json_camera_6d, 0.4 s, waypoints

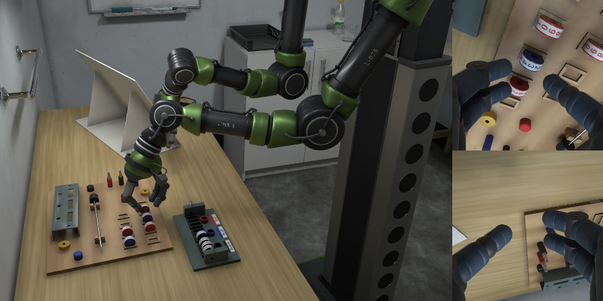R -183 -29 1336, -18 96 20, 36 25 -90, 27, tips 0 -23 146, 12 21 146, -12 22 146. L -197 129 1129, -3 83 55, -79 32 -52, 27, tips 0 23 146, 12 -22 147, -12 -21 147. Base. Camera 710, 1 -88 -47
{"right": {"position": [-0.183, -0.029, 1.336], "rotation": [0.914, 0.089, 0.397, 0.365, 0.252, -0.896], "gripper": 0.027, "thumb": [0.000, -0.023, 0.146], "index": [0.012, 0.021, 0.146], "middle": [-0.012, 0.022, 0.146]}, "left": {"position": [-0.197, 0.129, 1.129], "rotation": [0.613, 0.454, -0.646, -0.789, 0.320, -0.524], "gripper": 0.027, "thumb": [0.000, 0.023, 0.146], "index": [0.012, -0.022, 0.147], "middle": [-0.012, -0.021, 0.147]}, "base": [0.000, 0.000, 0.000]}

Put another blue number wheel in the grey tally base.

{"right": {"position": [-0.183, -0.029, 1.335], "rotation": [0.913, 0.089, 0.397, 0.365, 0.253, -0.896], "gripper": 0.027, "thumb": [0.000, -0.023, 0.146], "index": [0.012, 0.021, 0.147], "middle": [-0.012, 0.021, 0.147]}, "left": {"position": [-0.202, 0.151, 1.143], "rotation": [0.618, 0.455, -0.641, -0.785, 0.314, -0.534], "gripper": 0.027, "thumb": [0.000, 0.022, 0.146], "index": [0.012, -0.022, 0.147], "middle": [-0.012, -0.021, 0.147]}, "base": [0.000, 0.000, 0.000]}
